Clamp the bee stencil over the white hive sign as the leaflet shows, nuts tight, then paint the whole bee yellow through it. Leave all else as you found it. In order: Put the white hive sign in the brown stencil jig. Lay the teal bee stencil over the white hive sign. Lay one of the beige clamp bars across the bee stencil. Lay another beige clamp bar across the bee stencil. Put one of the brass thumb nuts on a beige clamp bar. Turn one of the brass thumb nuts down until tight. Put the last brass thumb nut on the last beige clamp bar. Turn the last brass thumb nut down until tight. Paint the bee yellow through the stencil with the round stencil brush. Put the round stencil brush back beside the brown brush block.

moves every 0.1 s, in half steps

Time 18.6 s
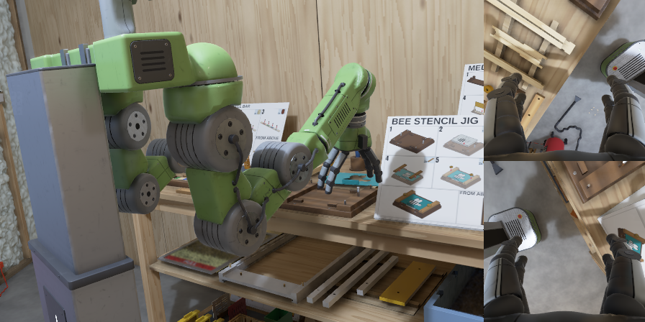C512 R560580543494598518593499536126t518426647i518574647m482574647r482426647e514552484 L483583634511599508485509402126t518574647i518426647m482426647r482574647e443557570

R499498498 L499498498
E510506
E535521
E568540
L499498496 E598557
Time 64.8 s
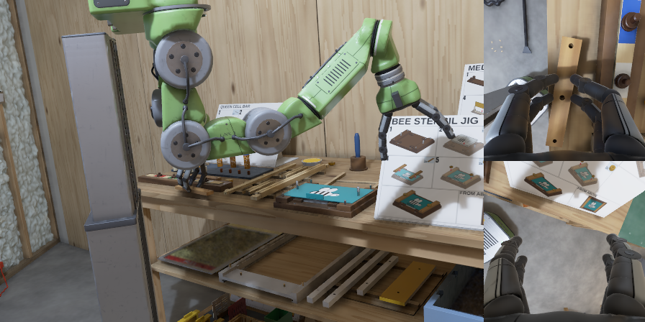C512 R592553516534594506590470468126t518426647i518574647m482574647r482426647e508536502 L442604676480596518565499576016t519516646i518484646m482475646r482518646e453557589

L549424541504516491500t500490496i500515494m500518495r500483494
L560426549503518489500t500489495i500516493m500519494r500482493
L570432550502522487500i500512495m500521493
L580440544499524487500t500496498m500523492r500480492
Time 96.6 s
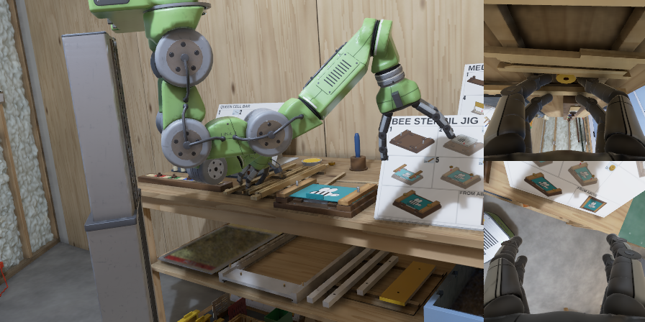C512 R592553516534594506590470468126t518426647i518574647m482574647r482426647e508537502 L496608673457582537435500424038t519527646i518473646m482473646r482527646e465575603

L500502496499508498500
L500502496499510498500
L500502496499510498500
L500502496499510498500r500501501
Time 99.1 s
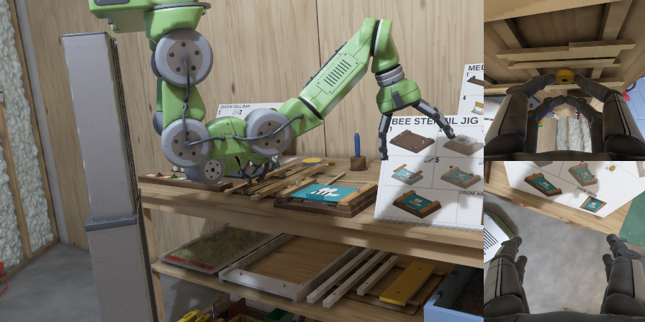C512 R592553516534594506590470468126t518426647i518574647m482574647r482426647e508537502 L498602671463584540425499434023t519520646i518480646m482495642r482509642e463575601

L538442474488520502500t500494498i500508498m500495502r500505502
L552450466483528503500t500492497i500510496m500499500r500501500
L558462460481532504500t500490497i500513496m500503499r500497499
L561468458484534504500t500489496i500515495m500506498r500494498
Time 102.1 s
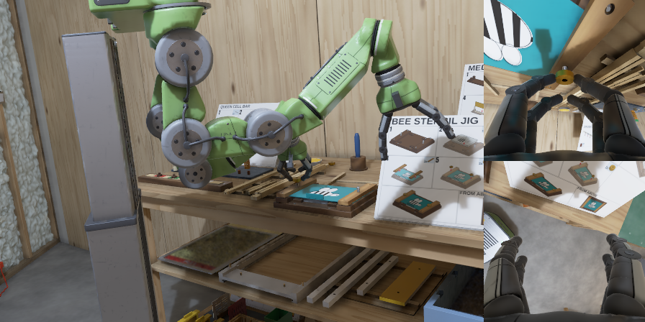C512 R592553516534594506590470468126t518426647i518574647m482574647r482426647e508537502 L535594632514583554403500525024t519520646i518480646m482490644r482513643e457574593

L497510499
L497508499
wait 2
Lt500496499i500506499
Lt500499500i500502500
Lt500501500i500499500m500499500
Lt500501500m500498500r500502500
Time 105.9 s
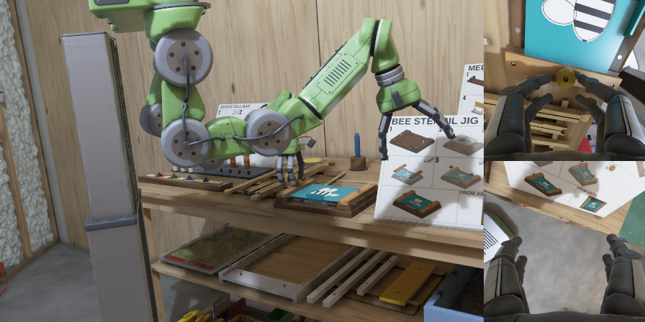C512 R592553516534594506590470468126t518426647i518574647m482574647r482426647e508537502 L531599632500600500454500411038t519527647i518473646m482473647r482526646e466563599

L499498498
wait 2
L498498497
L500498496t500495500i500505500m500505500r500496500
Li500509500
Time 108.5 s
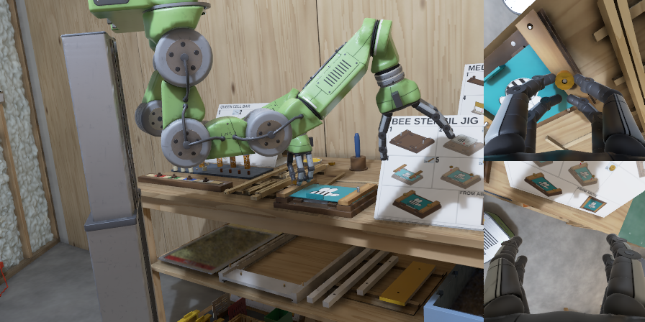C512 R592553516534594506590470468126t518426647i518574647m482574647r482426647e508537502 L539598630500600500482500598025t519521647i518480647m482488644r482513645e470551600

L499500482500618500500t499493498i500508498m500501500r500501500
L495500482500616500500t499489497i500514496m500507498r500494498
L492500482499616498500t499487495i500518493m500511495r500489495e489496493
L487498485499616498500t500488496i500516495m500508497r500492497e486502492
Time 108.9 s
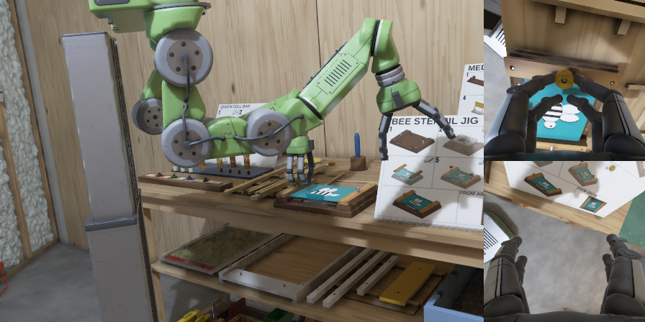C512 R593553516534594506590470468126t518426647i518574647m482574647r482426647e508537502 L538599627500600500561500579023t518519647i518480647m482492643r482510643e468548599

L483498487500616500500t500491497i500512496m500501500r500499500e487506494
L482498489500616500500t500493498i500509497m500496502r500504502e487504494
L481500495500616500500t500495498i500507498m500494502r500506502e485502495
L480498498500616500500t500496498i500505498m500493502r500506502e485502495
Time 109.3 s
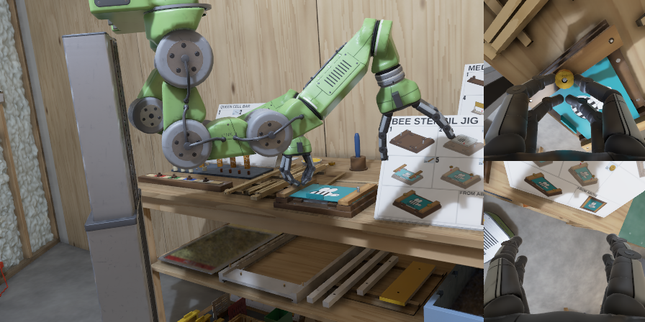C512 R592553516534594506590470468126t518426647i518574647m482574647r482426647e508537502 L535599625500600500600500508023t519520647i518480647m482491644r482511644e464549597

L480498502500616500500t500496499i500504499m500494502r500506502e489504497
L482500505500618500500t500495499i500506499m500498501r500502501e490504499
L483500510500618500500t500491497i500511496m500504498r500496498e492500498
L485500511500616500500t500490497i500515495m500509497r500491497e495500499
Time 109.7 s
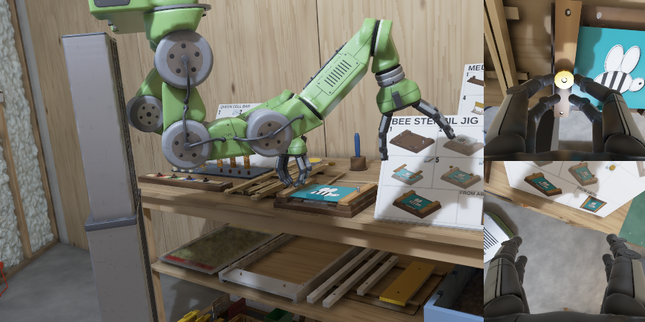C512 R592553516534594506590470468126t518426647i518574647m482574647r482426647e508537502 L532599626500600500573500432023t519519647i518480647m482487645r482514645e462550597

L490500510500592500500t499491497i500513496m500506498r500494498e498500501
L494498506500548500500t499492498i500511497m500502500r500498500e501500502
Lt500496498i500506498m500498500r500502500e501500502
Lt501500500i500501500
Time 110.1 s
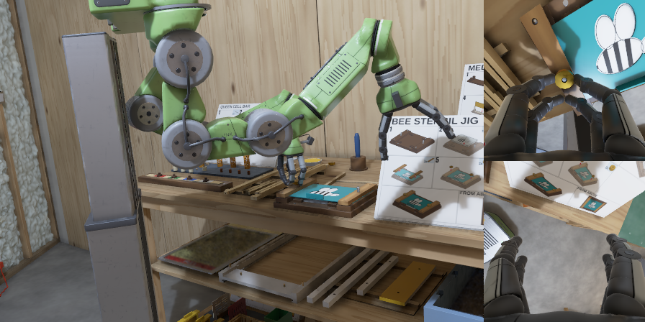C512 R592553516534594506590470468126t518426647i518574647m482574647r482426647e508537502 L531599627500600500539500408023t518519647i518480647m482492643r482509643e461550597

Lt501501500i500499500m500497500r500503500
Lt500501500i500498500m500497501r500503501
Lt500502500i500498500m500496501r500504501
Lt500503500i500497500m500496501r500504501
Lt500506500i500494500m500489502r500510502
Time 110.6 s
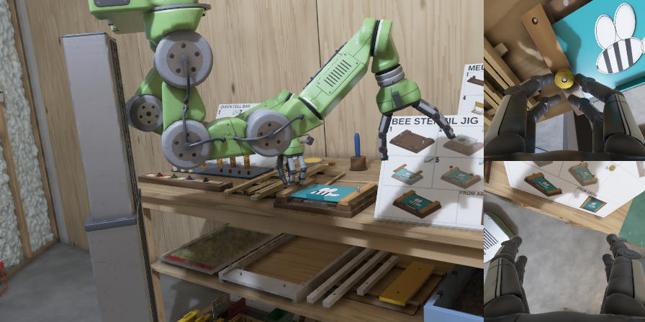C512 R592553516534594506590470468126t518426647i518574647m482574647r482426647e508537502 L531599627500600500539500408030t519523647i518476647m482487644r482514644e461550597

Lt499504500i500496500m500488502r500511502
Lm500489502r500510502
Lm500493501
Lr500503501
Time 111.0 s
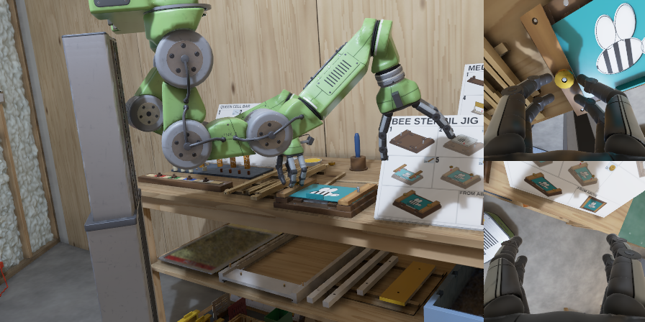C512 R592553516534594506590470468126t518426647i518574647m482574647r482426647e508537502 L531599627500600500539500408037t518526647i518473647m482475646r482525646e461550597

hold
L500498496500476500500r500501500
L504498491500432500500r500501500
L509496488500398500500
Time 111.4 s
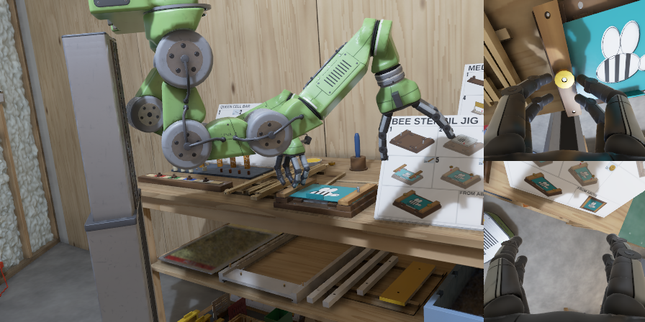C512 R592553516534594506590470468126t518426647i518574647m482574647r482426647e508537502 L531598626500600500565500424037t518526647i518473647m482474646r482526647e462551597

L512498489500386500500
L514498492500386500500
L515498494500386500500
L515498498500386500500
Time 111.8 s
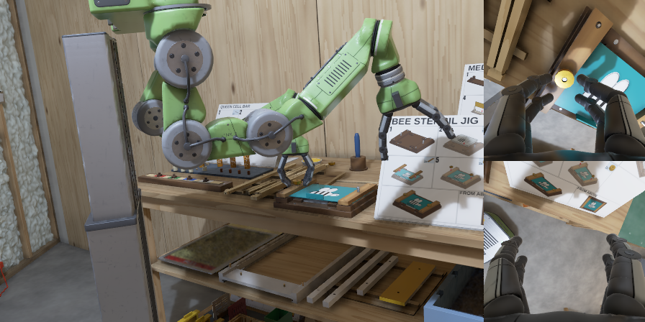C512 R592553516534594506590470468126t518426647i518574647m482574647r482426647e508537502 L535598625500600500600500496037t518526647i518473647m482474646r482526647e465555598

L514500501500384500500
L515500505500384500500e518508508
L514498508500386500500e516498507
L510498510500386500500e516498507
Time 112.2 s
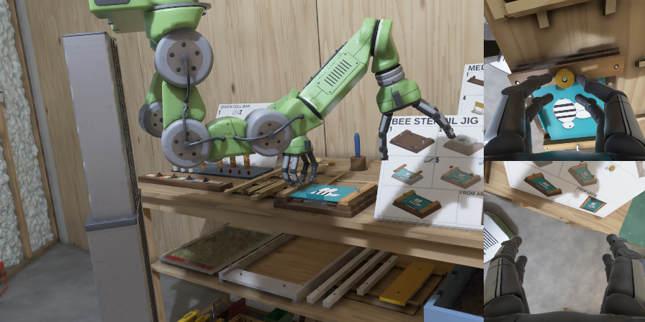C512 R593553516534594506590470468126t518426647i518574647m482574647r482426647e508537502 L538598626500600500571500571037t518526647i518473647m482474646r482526647e469557599

Re503500501 L508498514500386500500e514506508
L504498516500384500500e511504507
L503498517500386500500
L497498515500386500500e505500504
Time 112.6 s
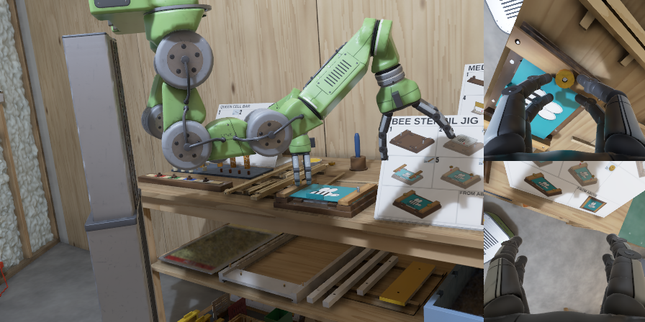C512 R592553516534594506590470468126t518426647i518574647m482574647r482426647e508537502 L539598629500600499496501600037t518526647i518473647m482474646r482526647e471558600

L496500516500384500500e502498503
L490500515500384500500e499496503
L487500514500386500500e496502500
L485498511500386500500e496500500
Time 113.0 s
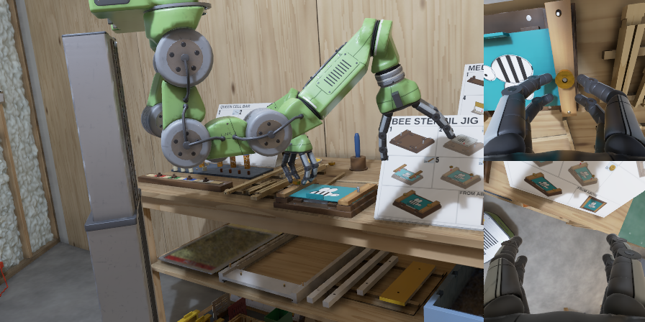C512 R592553516534594506590470468126t518426647i518574647m482574647r482426647e508537502 L538598632500600500424500565037t518526647i518473647m482474646r482526647e471558601

L484498509500384500500e493502500
L482498505500386500500e492502498
L480498502501386502500e488502495
L480500498501384502500e487502494
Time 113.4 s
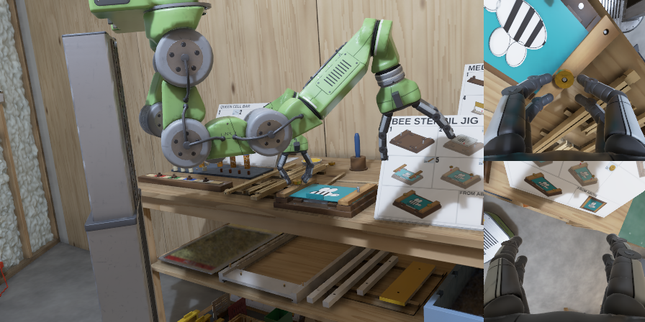C512 R592553516534594506590470468126t518426647i518574647m482574647r482426647e508537502 L534598634500600500401500489037t518526647i518473647m482474646r482526647e469558601

L483498494500384500500e488500495
L483500491500386500500e487500494
L484498488500386500500e487502494
L487500485500386500500e491510492
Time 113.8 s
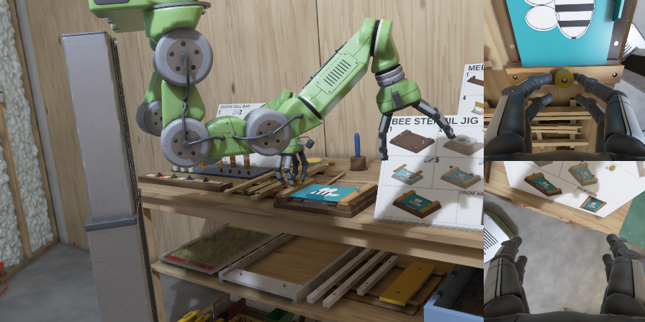C512 R592553516534594506590470468126t518426647i518574647m482574647r482426647e508537502 L531598632500600500441500419037t518526647i518473647m482474646r482526647e466559599

L490500483500386500500
L494502485500410500500
L496500493500452500500
hold
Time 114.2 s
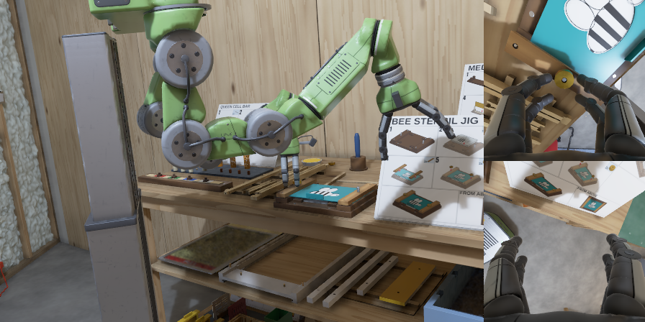C512 R593553516534594506590470468126t518426647i518574647m482574647r482426647e508537502 L530598630500600500489500401037t518526647i518473647m482474646r482526647e465562598

hold
hold
L499500503500524500500
L501500506499544498500t500496499i500504499m500502500r500497500
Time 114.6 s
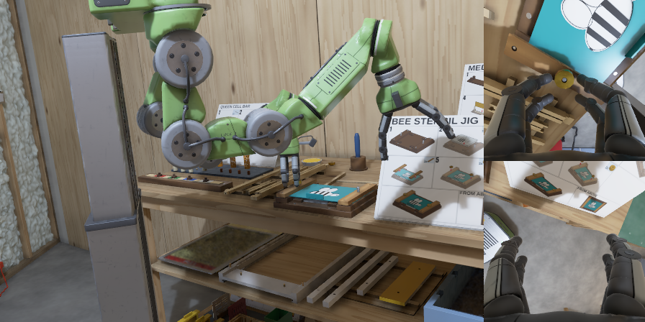C512 R592553516534594506590470468126t518426647i518574647m482574647r482426647e508537502 L530599630500600500478500402037t518526647i518473647m482474646r482526647e465561598

L501500506499534498500t500494499i500506499m500504500r500495500
L499498503500514500500t500494500i500506500
Lt500496500i500504500m500504500r500495500
Lt500501500i500504500m500504500r500495500
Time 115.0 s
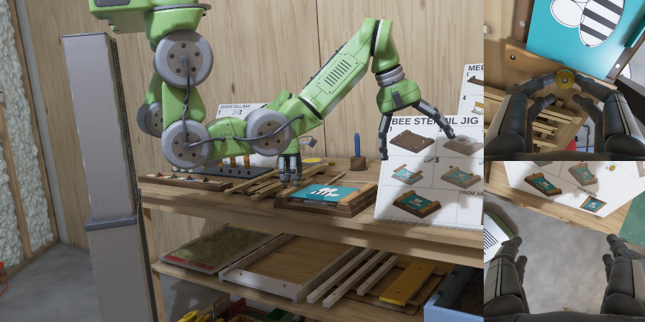C512 R592553516534594506590470468126t518426647i518574647m482574647r482426647e508537502 L531599631500600500468500405026t518521647i518479647m482478646r482521647e465561599

L497500499m500504501
Lt500488496i500516494m500514495r500485494
Lt500476490i500531485m500528486r500472485
L499498498500508500500t500470486i500539478m500534479r500466479
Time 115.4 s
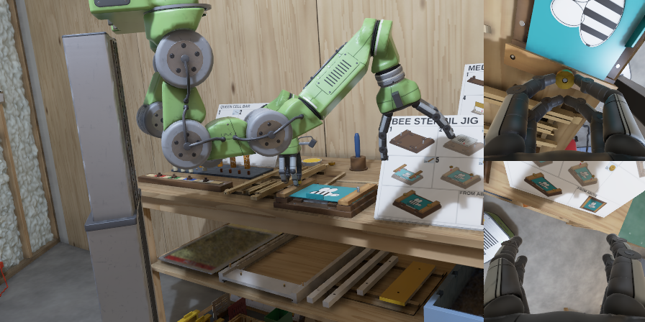C512 R592553516534594506590470468126t518426647i518574647m482574647r482426647e508537502 L530599631500600500467500405022t518519646i518481646m482494641r482505640e465561599

L501498506500548500500t500475488i500534482m500520489r500480489
L506498510499592498500t500477490i500531485m500515493r500486494
L510498513499616498500t500481492i500527488m500511496r500490496
L513498511500620500500t500483494i500524490m500508497r500492497
